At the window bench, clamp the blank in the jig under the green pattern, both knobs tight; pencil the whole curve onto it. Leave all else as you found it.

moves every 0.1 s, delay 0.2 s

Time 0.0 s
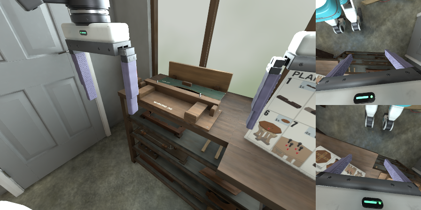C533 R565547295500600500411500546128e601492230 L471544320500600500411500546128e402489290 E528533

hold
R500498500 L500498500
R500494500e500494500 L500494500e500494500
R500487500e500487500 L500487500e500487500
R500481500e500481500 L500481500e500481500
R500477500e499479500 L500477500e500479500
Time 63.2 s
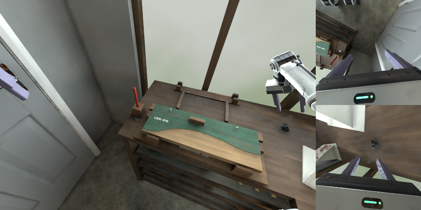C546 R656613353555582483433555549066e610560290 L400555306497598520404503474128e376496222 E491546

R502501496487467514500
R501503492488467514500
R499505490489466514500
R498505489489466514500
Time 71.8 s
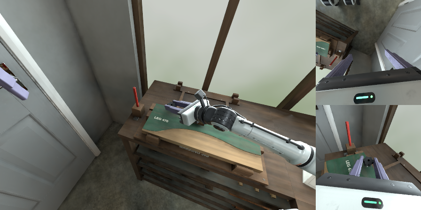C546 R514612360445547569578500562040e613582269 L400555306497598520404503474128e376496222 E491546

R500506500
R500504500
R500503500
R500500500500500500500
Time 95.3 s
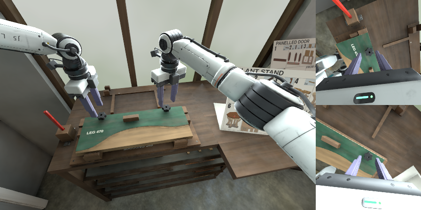C546 R510605356500600500585500552054e554546296 L436604343499600500494500600055e400502287 E506546

L501501501500497500500
L501500500
hold
hold
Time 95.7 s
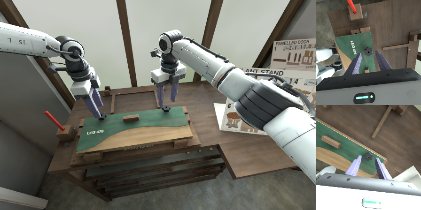C546 R510606356500600500585500552054e554546296 L436605343500600500484500599055e399504288 E506546

hold
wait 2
R500501500500504500500 L500508500
R500502500500509500500 L500517500500499500500
R499503500500515500500 L500520500
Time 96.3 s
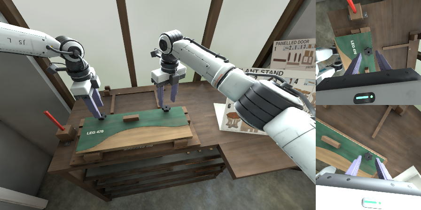C546 R510606356500600500587500550054e554547296 L437607343500600500484500599055e399504288 E506546

R499504500500520500500 L500518500
R500506500500526500500 L500517500
R500507500500531500500 L500514501
R500508500500533500500 L500508500
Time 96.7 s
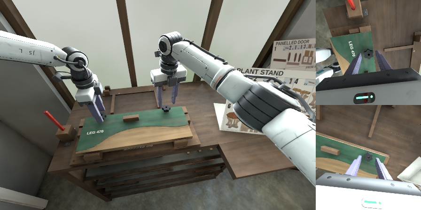C546 R510607356500600500597500522054e554548296 L437615343500600500484500599055e401507291 E506546

R500507500500534500500
R500506499500531500500 L500500500
R500506499500526500500
R500506500500520500500
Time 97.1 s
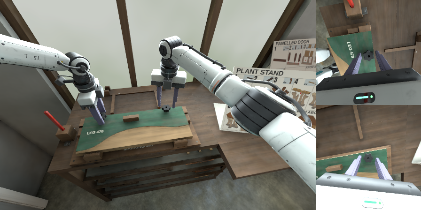C546 R510611356500600500596500473054e554551295 L437617343500600500484500599055e401508292 E506546

R500506501500514499500
R500511500500508499500
R499516499500502500460 L500500500500500500460
R500513500500500500460 L500500500500500500460
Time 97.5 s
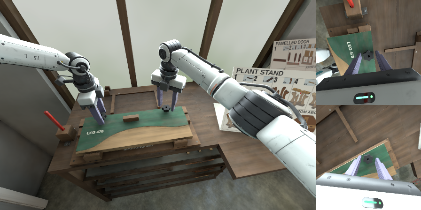C546 R510613356500600500588500453054e553552295 L437617343500600500484500599055e401508292 E506546

R501504500501500500460 L500500500500500500460
R500500500
hold
R500500500499500500463 L500500500500500500461
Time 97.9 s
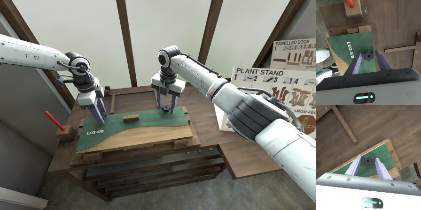C546 R510617356500600501588500452036e553555294 L437617343500600500484500599039e401508292 E506546

hold
hold
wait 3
R501500500500523500500 L500500499500502500500
R501500500500546500500 L500500499500504500500
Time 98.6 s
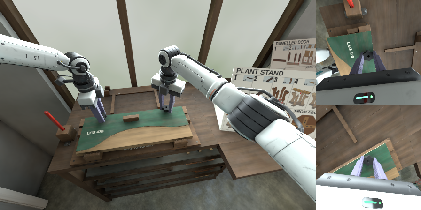C546 R510617356500600500588500452034e553554294 L437617343500600500484500599034e401508291 E506546

R501500500499555500500e499500499 L500500499500505500500
R501500499500556500500 L500500499500505500500
R501500499500556500500 L500500499500505500500
R501500499499556500500 L500500499500505500500
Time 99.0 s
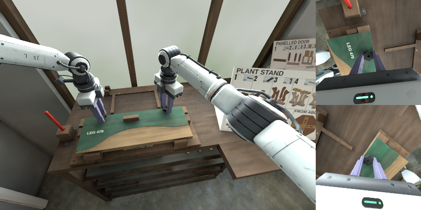C546 R510617356500600500541500409034e553555294 L437617343500600500489500599034e401508291 E506546

R501500499500556500500 L500500499500505500500
R501500499500556500500 L500500499500505500500
R501500499500556500500 L500500499500505500500
R501500498500556500500 L500500499500505500500
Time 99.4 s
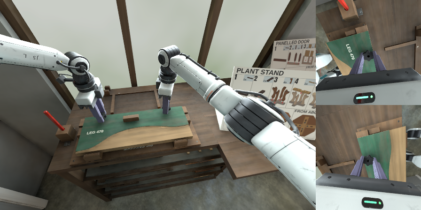C546 R510617356500600500469500405034e551556293 L437617343500600500495500600034e401508291 E506546

R501500498500557501500 L500500499500505500500
R501500498500557501500e501504500 L500500499500505500500
R501500498500556500500 L500500499500505500500
R500500498500556500500 L500500499500505500500
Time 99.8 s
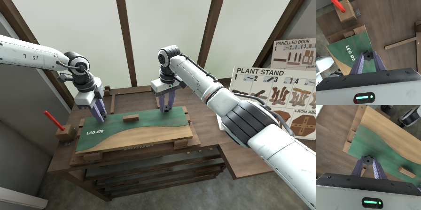C546 R510617356500600500404500471034e550558292 L437617343500600500504500600034e400509291 E506546

R500500498500556500500 L500500499500504500500
R500499498500555500500 L500500499500505500500
R500499498500555500500 L500500499500505500500
R500499498500556500500 L500500499500505500500
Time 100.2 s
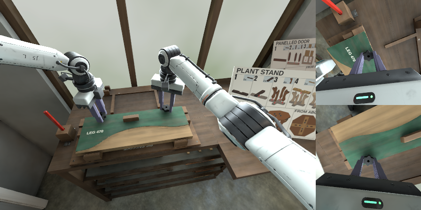C546 R510617356500600500415500552034e548560292 L437617343500600500511500599034e400509291 E506546

R500499498500556500500 L500500499500505500500
R499499498500556500500e498503498 L500500499500505500500
R499499499500556500500 L500500499500505500500e497504500
R499499499500556500500 L500500499500504500500
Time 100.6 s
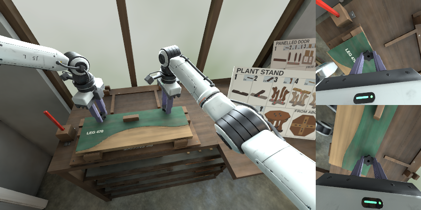C546 R510617356500600500482500598034e546561291 L437617343500600500518500598034e400509291 E506546

R499499499500556500500 L500500499500504500500
R499499499500552500515 L500500499500505500515
R500499499500532500500
R500499499500511500500
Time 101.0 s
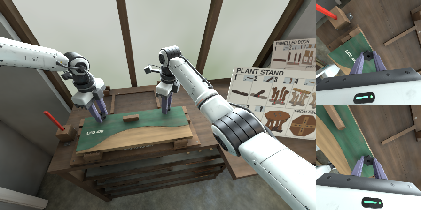C546 R510617356500600500553500585034e544562290 L437617343500600500524500597034e399510291 E506546

R500499499500502500500
hold
L500499501500500500500
R500501501500496500500
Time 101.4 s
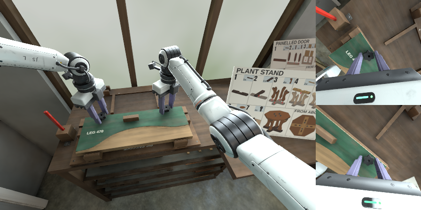C546 R510617356500600500575500566049e544563290 L436617343500600500527500596049e399511291 E506546

R500500501500476500500 L501500501
R500500500500454500500
R501500500500444500500
R500500500500442500500
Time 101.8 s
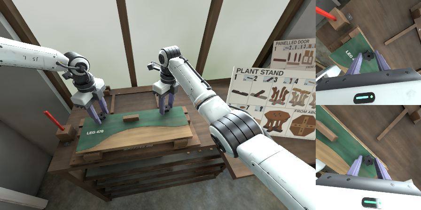C546 R510617356500600500556500583049e544563290 L437617343500600500527500596049e399511291 E506546

R499499500500442500500e508495503
R500500500500442500500
R501500500500442500500
R500500500500442500500
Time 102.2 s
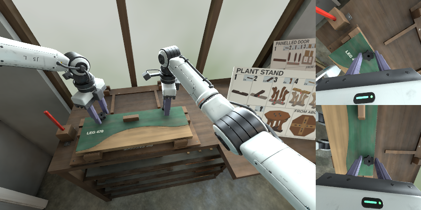C546 R510617356500600500484500599049e546561291 L437617343500600500527500596049e399511291 E506546

R500500500500443500500
R500500500499443500500
R499500500499442500500
R499500500500442500500
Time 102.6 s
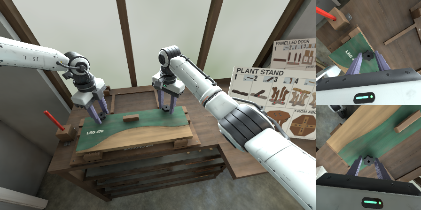C546 R510617356500600500409500542049e549560292 L437617343500600500527500596049e399510291 E506546

R500500500500443500500
R501500500500442500500
R501500500500442500500e506495502
R500500500500443500500
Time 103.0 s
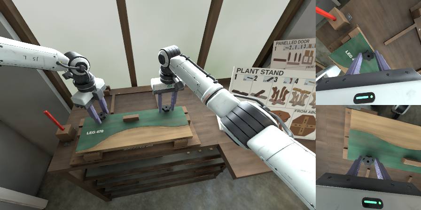C546 R510617356500600500406500467049e550558293 L437617343500600500527500596049e399510291 E506546

R499499500500443500500
R500500500500442500500
R500500500500442500500
R500500500500442500500
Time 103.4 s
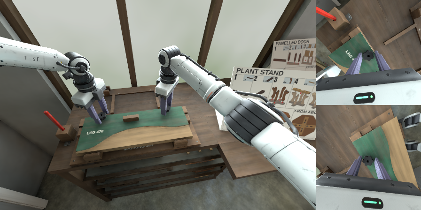C546 R510617356500600500475500403049e552556294 L437617343500600500527500596049e399511291 E506546

R500500500500442500500
R500500500500442500500
R500500500500443500500
R500500500500447500460 L500500500500500500460
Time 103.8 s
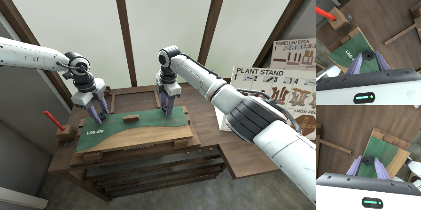C546 R510617356500600500549500413049e553555294 L437617343500600500527500596049e399511291 E506546

R500500500500466500460e503495502 L500500500500500500460
R500500501500488500460 L500500500500500500460
hold
R500500500500500500463
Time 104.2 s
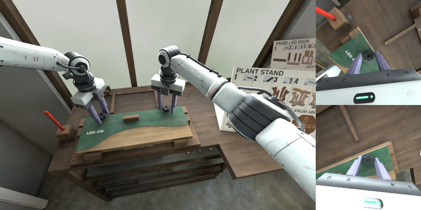C546 R510617356500600500595500468048e554553295 L437617343500600500527500596049e399510291 E506546

L500500500500500500464
hold
hold
R500500499500524500500
R500500499500549500500
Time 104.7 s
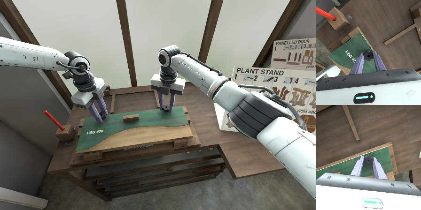C546 R510617356500600500595500468034e553553294 L437617343500600500527500596034e399510291 E506546

R500500499500557500500
R500500499500558500500
R501500499500558500500
R501500499500558500500
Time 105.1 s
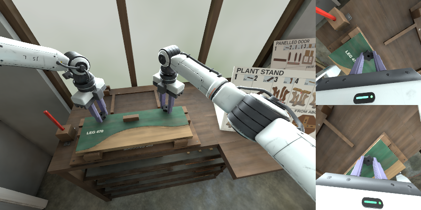C546 R510617356500600500563500422034e553554294 L437617343500600500527500596034e399510291 E506546

R501500499500559500500
R501499499500559500500
R501499499500558500500e500502499
R501499499500558500500
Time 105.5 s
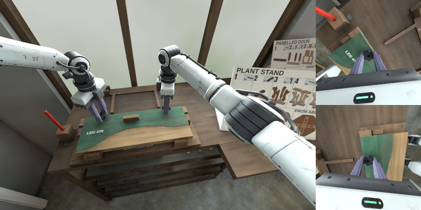C546 R510617356500600500481500402034e551556293 L437617343500600500527500596034e399510291 E506546

R501499499500558500500
R501499498500558500500
R500499498500558500500
R500499498500559500500
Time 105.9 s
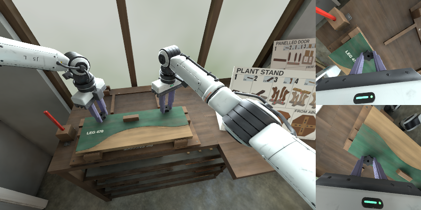C546 R510617356500600500413500451034e550557293 L437617343500600500527500596034e399510291 E506546

R500499498500559500500
R500499498500558500500
R500499498500558500500e498503499
R500499498500558500500
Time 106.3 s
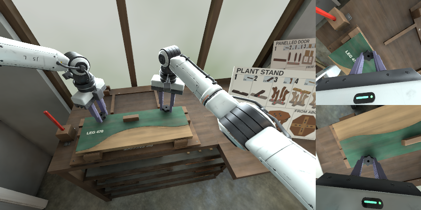C546 R510617356500600500407500536034e548560292 L437617343500600500527500596034e399510291 E506546

R500499498500558500500
R500499499500558500500
R500499499500558500500
R500499499500558500500
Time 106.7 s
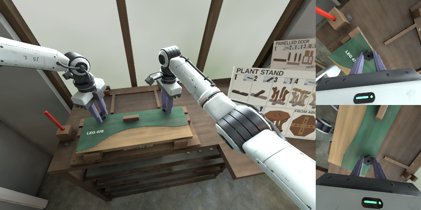C546 R510617356500600500478500598034e546562291 L437617343500600500527500596034e399511291 E506546

R500499499500558500500
R500499499500554500515e497502499 L500500499500500500515
R500499499500534500500
R500499499500513500500
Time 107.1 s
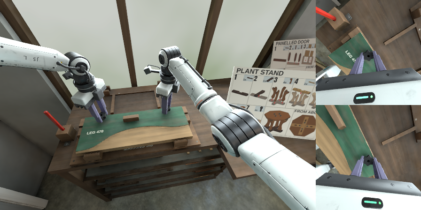C546 R510617356500600500560500580034e544563290 L437617343500600500527500596034e399511291 E506546

hold
hold
hold
R500500500500496500500
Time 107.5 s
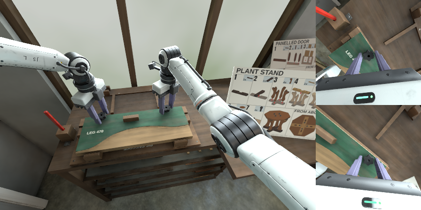C546 R510617356500600500575500566049e544563290 L437617343500600500527500596049e399511291 E506546

R500500500500475500500
R500500500500454500500
R500500500500444500500
R500499500500442500500
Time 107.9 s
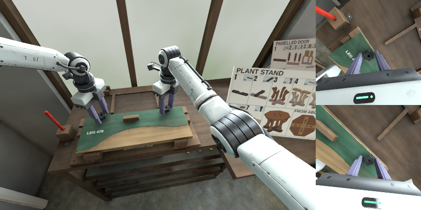C546 R510617356500600500556500583049e545563290 L437617343500600500527500596049e399511291 E506546

R500499501500442500500
R500500501500443500500
R500500500500443500500
R500500500500442500500e508495503
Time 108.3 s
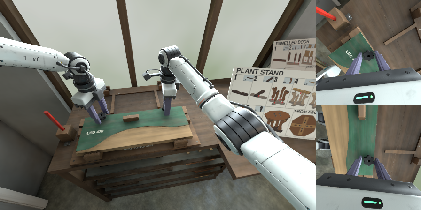C546 R510617356500600500483500599049e546562291 L437617343500600500527500596049e399511291 E506546

R500500500500442500500
R500500500499443500500
R499500500499442500500
R500499500500442500500
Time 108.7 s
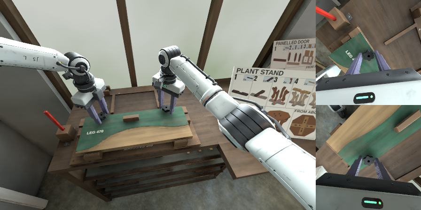C546 R510617356500600500409500541049e549559292 L437617343500600500527500596049e399510291 E506546

R501500500500443500500
R500500500500443500500
R500500500500442500500
R500500500500442500500
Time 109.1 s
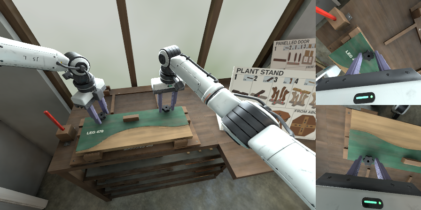C546 R510617356500600500410500457049e550558293 L437617343500600500527500596049e399510291 E506546

R500500500500442500500
R500500500500442500500e505494502
R500500500500442500500
R500500500500443500500
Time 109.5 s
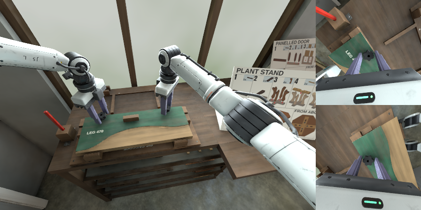C546 R510617356500600500465500406049e551557293 L437617343500600500527500596049e399510291 E506546

R500500500500443500500
R500500500500442500500
R500500500500442500500
R500500500500446500460 L499500500500500500460
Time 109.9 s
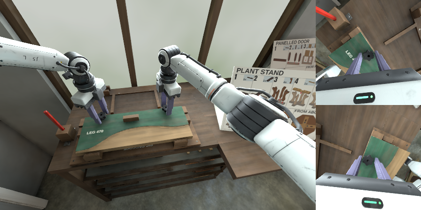C546 R510617356500600500558500419049e553554294 L437617343500600500527500596049e399510291 E506546

R500500500500467501460 L499500500500500500460
R500500500500488500460 L500500501500500500460
R500500500500498500500 L500500500500500500462
R500499500500500500462 L500500499
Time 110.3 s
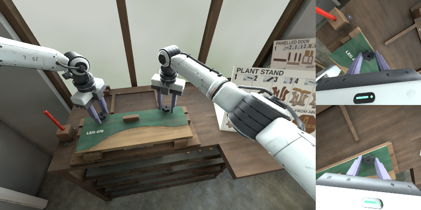C546 R510617356500600500595500468048e553554294 L437617343500600500527500596035e399510291 E506546

hold
hold
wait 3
R501499500500525500500
R501499500500549500500
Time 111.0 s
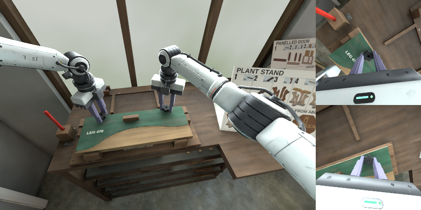C546 R510617356500600500595500469034e553554294 L437617343500600500527500596034e399510291 E506546

R501499500500557500500e499501500
R501499500500558500500
R501499500500559500500
R501499499500559500500
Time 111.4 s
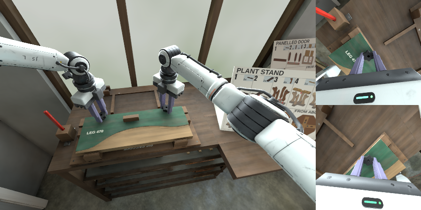C546 R510617356500600500555500416034e553555294 L437617343500600500527500596034e399510291 E506546

R501499499500559500500
R501499499500559500500
R501499499500558500500
R501499498500558500500e500502500
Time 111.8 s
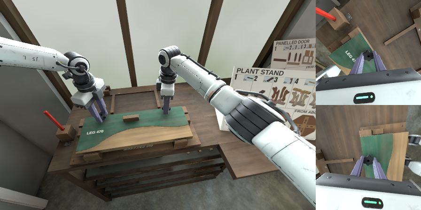C546 R510617356500600500470500405034e551557293 L437617343500600500527500596034e399510291 E506546

R501499498500559500500
R501499498499559500500
R501499498499559500500
R501499498500558500500
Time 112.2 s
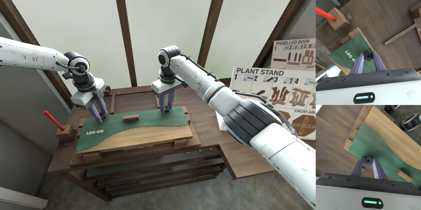C546 R510617356500600500408500461034e550558293 L437617343500600500527500596034e399510291 E506546

R500499498500558500500
R500499498500559500500
R500499498500559501500
R500499498500558501500
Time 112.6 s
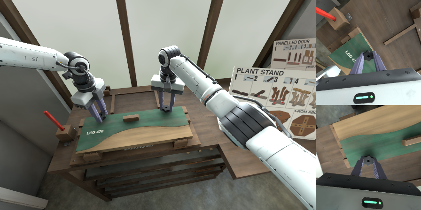C546 R510617356500600500411500546034e548560292 L437617343500600500527500596034e399510291 E506546

R499499498500558500500e498502499
R499499498500559500500
R499499498500559500500
R499499499500558500500
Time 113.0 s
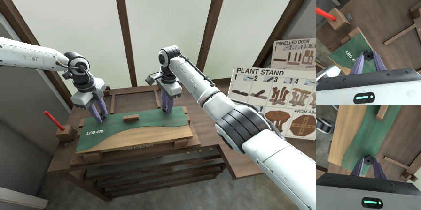C546 R510617356500600500478500597034e547561291 L436617343500600500527500596034e399510291 E506546

R499498499500558500500
R499498499500554500515 L500500499500500500515
R499498499500534500500
hold
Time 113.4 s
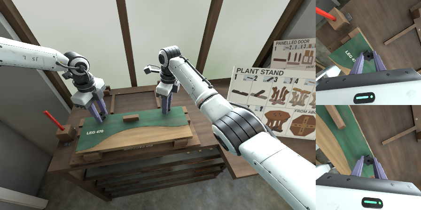C546 R510617356500600500560500580034e544563290 L437617343500600500527500596034e399510291 E506546

R500500500500502500500
R501501500500496500500
R501501500500476500500
R500500500500454500500
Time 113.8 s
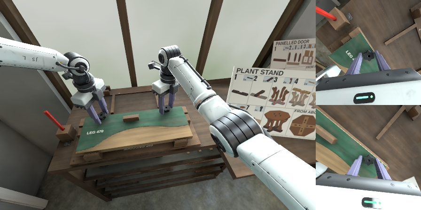C546 R510617356500600500575500566049e544563290 L436617343500600500527500596049e399510291 E506546

R500500500500444500500
R500500500500442500500
R500500500500442500500e508495503
R500500500500442500500
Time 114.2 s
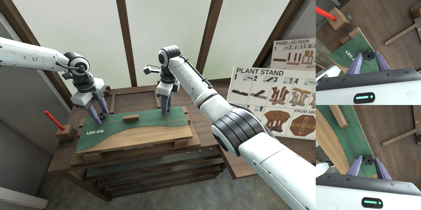C546 R510617356500600500517500599049e546562291 L437617343500600500527500596049e399510291 E506546

R500500500500442500500
R500499500500442500500
R500500500500443500500
R500500500499443500500
